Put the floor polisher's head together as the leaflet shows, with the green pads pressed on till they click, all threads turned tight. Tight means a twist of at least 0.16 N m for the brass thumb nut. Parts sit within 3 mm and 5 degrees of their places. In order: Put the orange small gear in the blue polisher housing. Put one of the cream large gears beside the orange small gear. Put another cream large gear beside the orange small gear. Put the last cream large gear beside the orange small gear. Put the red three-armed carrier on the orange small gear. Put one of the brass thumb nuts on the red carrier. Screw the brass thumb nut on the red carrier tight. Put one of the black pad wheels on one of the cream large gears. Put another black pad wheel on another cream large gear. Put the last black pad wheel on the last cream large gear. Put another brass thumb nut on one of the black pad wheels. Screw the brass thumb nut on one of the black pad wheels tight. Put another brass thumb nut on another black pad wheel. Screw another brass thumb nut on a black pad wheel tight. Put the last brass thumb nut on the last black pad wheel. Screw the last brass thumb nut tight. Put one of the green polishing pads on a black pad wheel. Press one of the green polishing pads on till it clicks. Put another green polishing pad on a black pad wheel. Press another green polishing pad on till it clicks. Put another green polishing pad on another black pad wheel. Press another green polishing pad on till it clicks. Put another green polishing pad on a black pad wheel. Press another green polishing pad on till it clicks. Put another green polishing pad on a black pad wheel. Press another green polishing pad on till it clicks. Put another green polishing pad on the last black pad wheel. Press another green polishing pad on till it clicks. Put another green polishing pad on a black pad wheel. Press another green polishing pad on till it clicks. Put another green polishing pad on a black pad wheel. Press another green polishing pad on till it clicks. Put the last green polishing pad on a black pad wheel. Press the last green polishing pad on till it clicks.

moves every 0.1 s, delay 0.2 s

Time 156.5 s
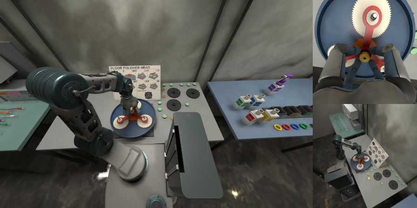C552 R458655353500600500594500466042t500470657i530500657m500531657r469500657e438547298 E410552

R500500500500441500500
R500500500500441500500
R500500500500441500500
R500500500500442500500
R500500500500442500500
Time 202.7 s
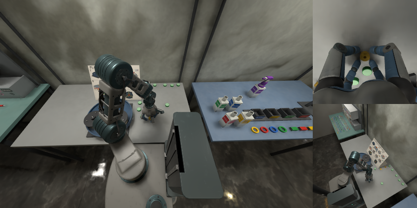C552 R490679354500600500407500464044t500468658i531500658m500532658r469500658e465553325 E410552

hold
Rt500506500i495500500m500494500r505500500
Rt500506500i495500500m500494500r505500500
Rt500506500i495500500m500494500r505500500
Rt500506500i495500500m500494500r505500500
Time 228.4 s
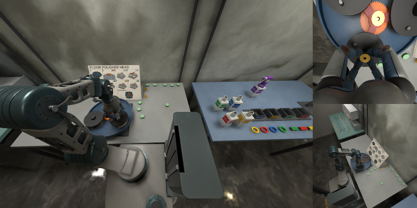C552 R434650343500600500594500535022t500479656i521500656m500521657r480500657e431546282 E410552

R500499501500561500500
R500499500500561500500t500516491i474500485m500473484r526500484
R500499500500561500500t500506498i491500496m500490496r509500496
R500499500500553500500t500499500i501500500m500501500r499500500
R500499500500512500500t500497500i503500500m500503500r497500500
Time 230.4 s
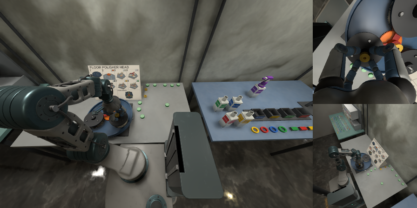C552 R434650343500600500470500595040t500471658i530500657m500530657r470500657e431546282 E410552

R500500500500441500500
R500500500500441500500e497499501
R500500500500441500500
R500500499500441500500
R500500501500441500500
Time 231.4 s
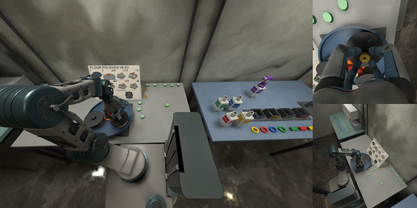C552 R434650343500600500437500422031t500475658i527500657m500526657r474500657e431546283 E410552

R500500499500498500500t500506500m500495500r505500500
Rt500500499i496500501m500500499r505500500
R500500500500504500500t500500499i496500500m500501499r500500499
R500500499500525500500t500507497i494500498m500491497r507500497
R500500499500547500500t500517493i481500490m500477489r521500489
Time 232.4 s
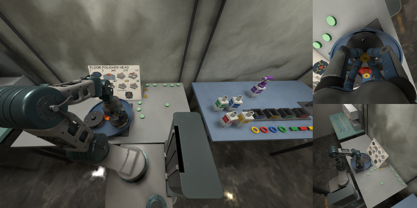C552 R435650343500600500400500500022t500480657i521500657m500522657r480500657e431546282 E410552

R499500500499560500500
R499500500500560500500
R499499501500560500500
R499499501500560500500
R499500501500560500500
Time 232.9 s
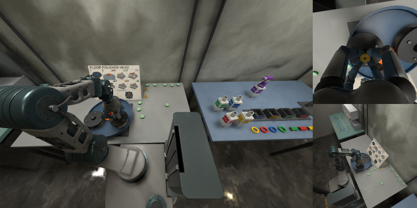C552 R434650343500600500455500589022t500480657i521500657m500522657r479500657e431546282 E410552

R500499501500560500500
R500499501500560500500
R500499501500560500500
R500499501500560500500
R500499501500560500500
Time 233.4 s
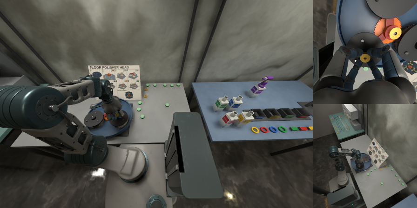C552 R434650343500600500559500581022t500480657i521500657m500522657r479500657e431546283 E410552

R500499501501560500500
R500499501501560500500
R501499501500560500500
R501499501500560500500
R501499500500557500500
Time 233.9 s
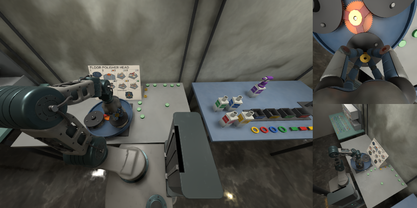C552 R434650343500600500599500484022t500480657i521500657m500522657r479500657e431546283 E410552

R502499500500537500500
R501500500500515500500i467500478m499463476
hold
hold
Rt500518490i474500484m499471483r528500483
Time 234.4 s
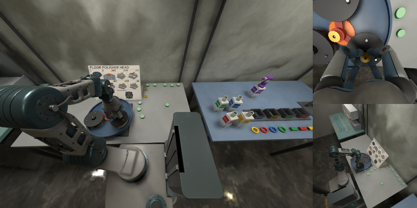C552 R434650343500600500577500437022t500481657i521500657m500523658r479500657e430546283 E410552

Rt500506498i491500496m500490496r510500496
Rt500499500i501500500m500501500r499500500
Rt500497500i503500500m500503500r497500500
R501500499t500495500i505500500m500505500r496500500
Rt500489499i511500500m500510499r490500499
Rt500488499i509500500m500507499
R500500500t500493500i505500501m500503500r495500500
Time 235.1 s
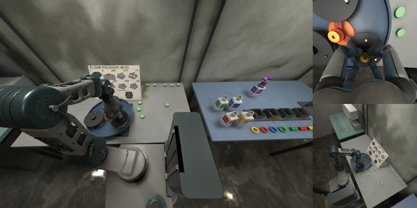C552 R434650343500600500576500435032t500476658i525500657m500527658r475500658e430546282 E410552

R500498500t500495500i505500500m500504500r494500500
R500490500t500490500i511500500m500511500r488500500
R501482501500498500500t500490500i511500500r489500500
R505483508500486500500
R510488515500474500500
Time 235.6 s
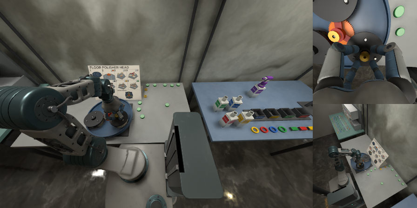C552 R434647343500600500576500435058t500461657i538500657m500538658r462500657e430546280 E410552

R513494520500467500500
R514497521500465500500
R515498522500465500500
R515499522500466500500
R515500521500466500500
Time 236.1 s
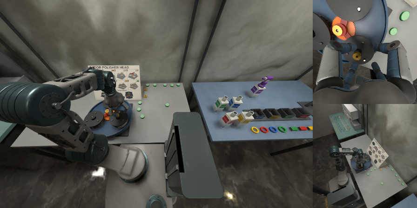C552 R440643351500600500598500482068t500456657i543500657m500543658r457500657e432546289 E410552

R514500521500465500500
R515500521500465500500
R515501521501465500500
R515501521501465500500
R514501522500465500500
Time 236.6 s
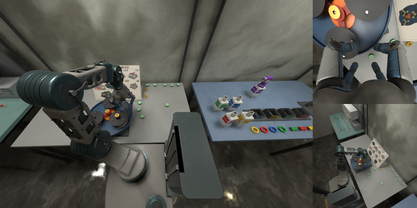C552 R448643363500600499590500544068t500456657i543500657m500543658r457500657e436547300 E410552

R514501522500466500500
R514502521500466500500
R515502520501465500500
R515502521501465500500
R514502522500466500500
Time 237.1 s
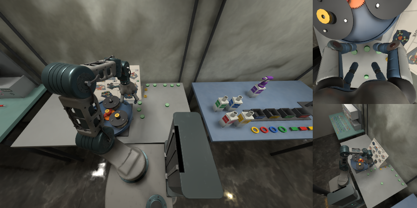C552 R456643374500600500545500589068t500456657i543500657m500543658r457500657e441549312 E410552

R514503521500466500500
R514503521500465500500
R515503521501465500500e509508519
R515504521501465500500
R514505520500466500500
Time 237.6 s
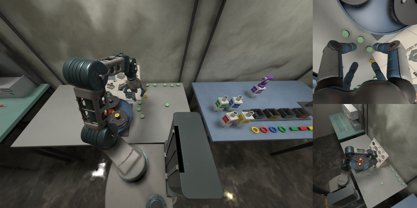C552 R464645386500600500483500598068t500456657i543500657m500543658r457500657e447552323 E410552

R514506521500466500500
R514507521500465500500
R513507520501465500500
R513509520501466500500
R513511519501466500500
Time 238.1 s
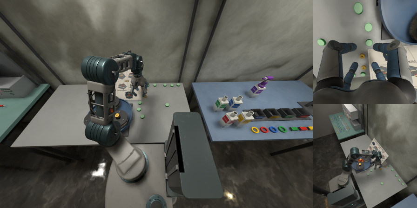C552 R472648397500600499427500568068t500456657i543500657m500543658r457500657e453556334 E410552

R512513518500465500500
R511515517500465500500
R511517516501466500500
R510518516501466500500
R510518515501465500500
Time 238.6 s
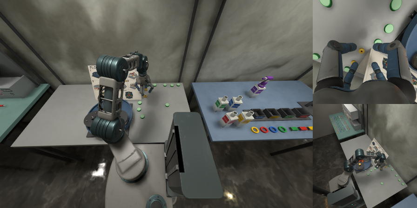C552 R478655406500600499401500511068t500456657i543500657m500543658r457500657e460562344 E410552

R509519514500465500500
R509519512501466500500
R506520508501469500500
R503518505501474500500
R501511502500484500500
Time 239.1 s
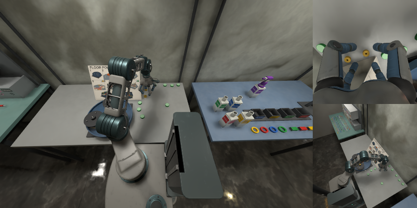C552 R484665414500600500413500450068t500456657i543500657m500543658r457500657e465568353 E410552

hold
hold
hold
hold
R500509498
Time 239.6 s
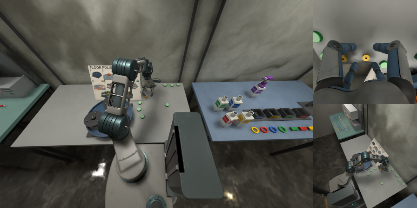C552 R484669415500600500425500434068t500456657i543500657m500543658r457500657e466569354 E410552

R499518497
R499522498
R500520499
R500515499
R500509500
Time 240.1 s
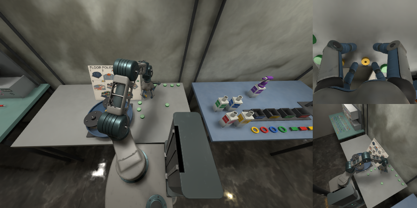C552 R484677414500600500425500434068t500456657i543500657m500543658r457500657e467572356 E410552

R500504500
R500501500
hold
Rt500505500i494500500m500494500r506500500
Rt500511500i488500500m500488500r512500500
Rt500511500i488500500m500488500
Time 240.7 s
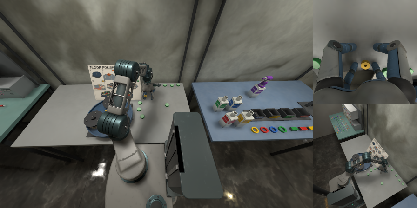C552 R484680414500600500425500434067t500457657i543500657m500543658r457500657e467573357 E410552

Rt500511500i489500500m500490500r511500500
Rt500503499i495500498m500494498r505500498
Rt500507498i488500496m500488496r512500496
Rt500509496i484500493m500482493r517500493
Rt500510496i485500494m500482493r517500493
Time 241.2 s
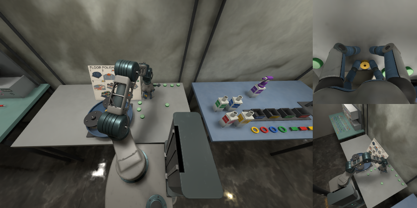C552 R484679414500600500425500434041t500470657i529500657m500530657r470500657e467573357 E410552

Rt500507498i490500496m500482493r517500494
Rt500503499m500483493r517500493
Rt500502500i497500500m500482493r518500493
Rt500491504i515500507m500501501r500500501
hold
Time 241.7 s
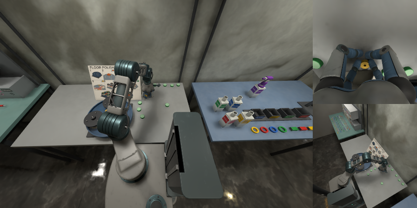C552 R484680414500600500425500434027t500481653i513500650m500527656r472500656e467573357 E410552

R501500500r501500501
R503500500m500499500
R506500500m500498500r503500500
R509501500t500500501
R511501500m500497499
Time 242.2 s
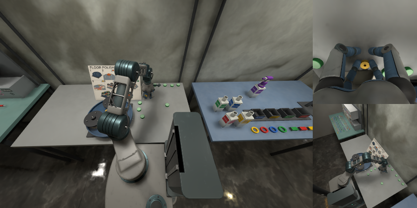C552 R485679414500600500425500434039t500472657i527500657m500530658r470500658e468573357 E410552

R512501500m500496499r503500499
R513501500r504500499
R513501500t500495500i506500501m500501499r498500499
R508501500t500490499i510500500m500507498r492500498
Rm500508498r491500498
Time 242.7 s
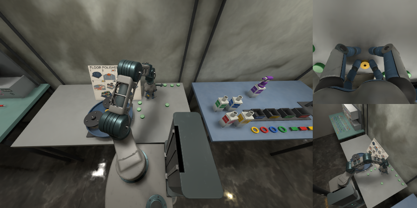C552 R490679414500600500425500434039t500472658i528500657m500530658r471500658e471574358 E410552

R500500500m500507499r493500499
Rt500498500i504500500m500503500r497500500
Ri502500500r499500501
R499500500i501500500m500500501r500500501
R495500500i499500500
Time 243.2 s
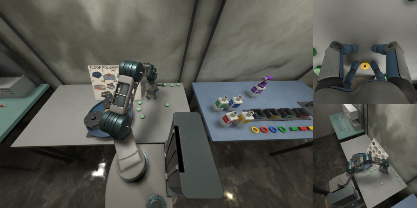C552 R492680414500600500425500434057t500462657i538500657m500538657r462500657e472574358 E410552

R490500500i499500500
R487500500
R487500500t500504500i495500500m500495500r505500500
R487500499
R488500499i495500500m500495500r505500500
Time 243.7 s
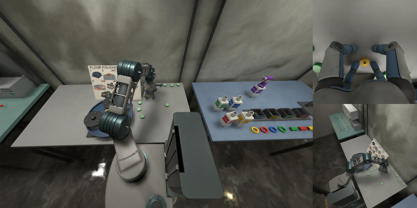C552 R487680414500600500425500434055t500463657i537500657m500537658r463500657e469574358 E410552

R492500500t500499500i499500500m500499500r501500500
R497500500t500503499i494500498m500494498r505500498
Rt500508498i488500496m500488496r512500496
Rt500512496i482500493m500482493r518500493
Rt500510497m500485494
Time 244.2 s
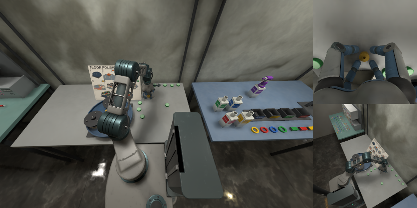C552 R484680414500600500425500434041t500469656i528500656m500529656r471500656e467573357 E410552

Rt500496503i509500504m500509504r491500504
Rt500492504i512500505m500514505r488500505
R500499501i513500505m500515505r487500505
R500499502501500500500t500497501i505500502m500506502r495500502
Ri500500499m500501500r499500500
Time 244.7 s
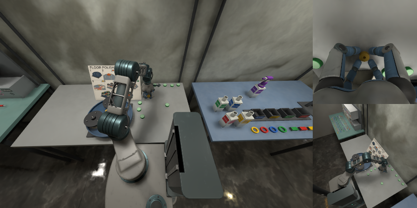C552 R484679414500600500425500434044t500469658i532500658m500531657r468500658e467573357 E410552

Rt500501499i498500499m500498499r501500499
hold
Rt500506500i495500500m500494500r507500500
R500500500t500504500i495500500m500495500r506500500
Rt500504500i495500500m500495500r506500500
Rt500505500i495500500m500495500r506500500
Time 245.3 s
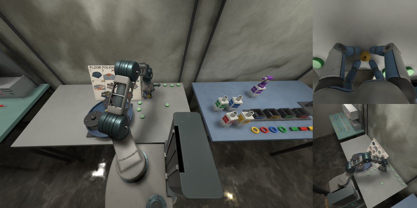C552 R484679414500600501425500434038t500472657i529500658m500529658r472500658e467573357 E410552

Ri495500500m500495500r506500500
Rt500505500i495500500m500495500r506500500
Rt500505500i495500500m500495500r506500500
Rt500501500i499500500m500495500r501500500
Rt500505498i491500496m500493497r509500496
Rt500514492i477500488m500479488r523500487
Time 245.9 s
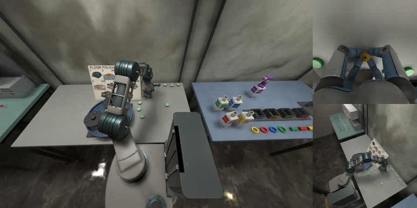C552 R484679414500600501425500434026t500478658i524500658m500523658r478500659e467573357 E410552

Rt500523487i466500479m500468479r534500478
Rt500524486i464500476m500466477r536500475
Rt500523487r535500476
hold
Rt500522487i465500477
hold
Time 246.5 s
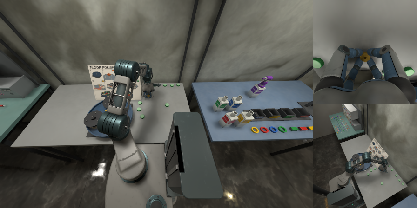C552 R484679414500600501425500434022t500479657i522500657m500521657r480500657e467573357 E410552

hold
R500490500500499500500
R502480498500498500500
R506471492500495500500
R510465485500492500500e498482480
R504463480499491500500
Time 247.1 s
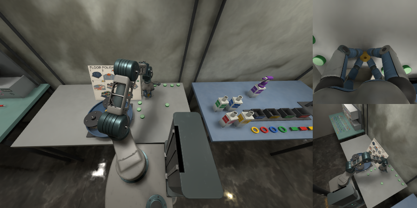C552 R484674414500600501426500433022t500479656i522500657m500521657r480500657e467569354 E410552

R493465477499491500500
R479469477499491500500
R467473478500490500500
R458477479500490500500
R454481480499490500500
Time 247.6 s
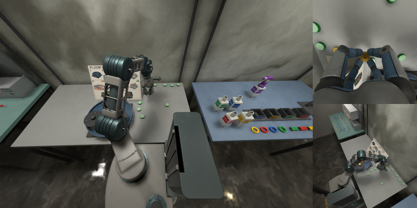C552 R480656403500600501438500421022t500479656i522500657m500521657r480500657e459558339 E410552

R453485482499490500500
R452487483499490500500
R451488483499490500500
R451490484500490500500
R451491484500489500500
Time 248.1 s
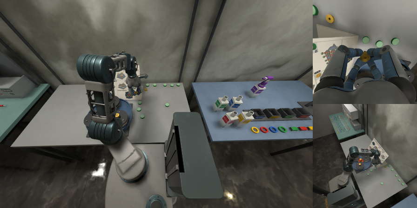C552 R456647393500600501454501411022t500479656i522500657m500521657r480500657e445552327 E410552

R451492484499489501500
R451493485499490501500
R451494486500490500500
R453496486500490500500
R459499487500491500500
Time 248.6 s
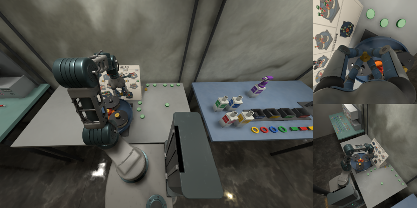C552 R429643385500600500472500404022t500479656i522500657m500521657r480500657e435550318 E410552

R470502491500494501500
R480504494500496501500
R490503497
hold
hold
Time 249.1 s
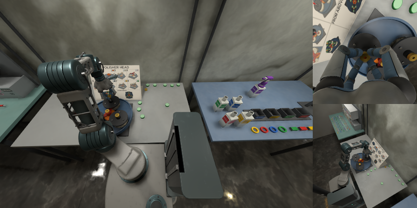C552 R412643380500600500484500401022t500479656i522500657m500521657r480500657e430550315 E410552

hold
Rt500521488m500466476
hold
hold
R500504500
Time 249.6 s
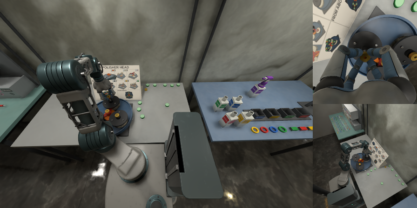C552 R412643380500600500484500401022t500479656i522500657m500520657r480500657e430550315 E410552

R500508500
R500510500
R500510500
R500509500
R500507500
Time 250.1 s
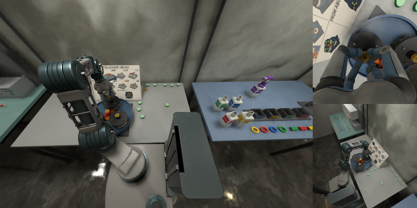C552 R412647380499600500484500401022t500479656i522500657m500520657r480500657e429551317 E410552

hold
Rm500467478
hold
hold
R500504500
R500502500
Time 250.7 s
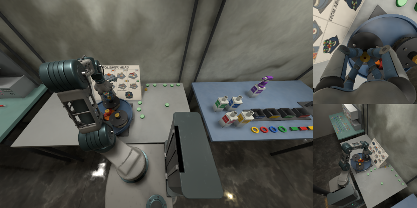C552 R412647380499600501484501401022t500479656i522500657m500520656r481500657e429551318 E410552

R500502501
R501502502
R500502502
R498502501
R497502500
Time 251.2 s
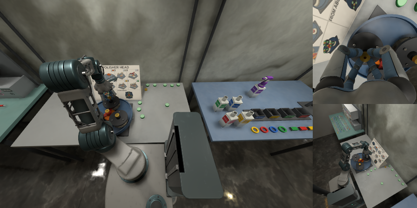C552 R412647381499600500484500401022t500479656i522500657m500520656r481500657e429551318 E410552

R497502498i464499476r534499477
R498502497
R500502497
R502502497
R503502498
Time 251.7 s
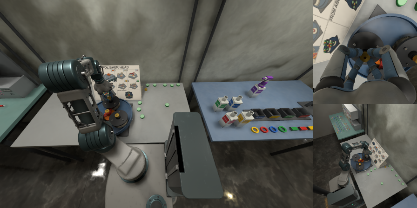C552 R411647380499600501484501401022t500479656i522500657m500520656r480500657e429551317 E410552

R503500501
R503499502
R502499503
R501500503500500499500
R500502502
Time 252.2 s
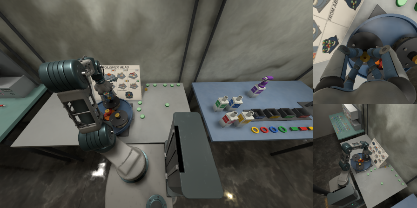C552 R412648380499600500485500401022t500479656i521500657m500520656r480500657e430551317 E410552

R499504501
R500503500
hold
hold
R501501501500525500500
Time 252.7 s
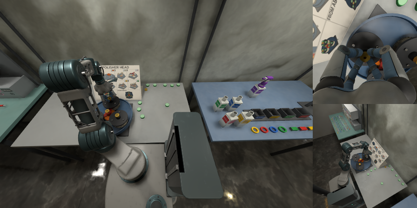C552 R412649380500600500485500401022t500479656i521500657m500520656r480500657e429551318 E410552

R501501501500550500500t500521489i464499476r535499477
R501501501500561500500
R501501501500562500500
R501501501500562500500
R501501501500561500500
